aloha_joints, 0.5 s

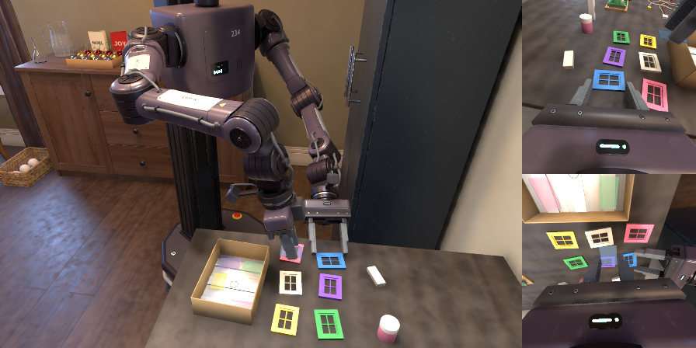R joints 83 37 -78 55 -78 -4 68, 662 -280 90, 21 17 -96, -61 79 0, 29. L joints 44 0 -55 55 -16 -18 -143, 679 -162 15, 62 -62 -48, -71 -71 0, 61. Torso joints 661. Camera 1003 -705 609, -60 59 -53, 70 71 0
[0.776, 0.007, -0.965, 0.965, -0.282, -0.308, -2.496, 0.56, 1.443, 0.652, -1.353, 0.953, -1.365, -0.061, 1.183, 0.27, 0.661]

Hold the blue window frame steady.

[0.777, 0.005, -0.966, 0.961, -0.282, -0.309, -2.496, 0.54, 1.423, 0.340, -1.418, 0.632, -1.268, -0.026, 1.036, 0.24, 0.661]
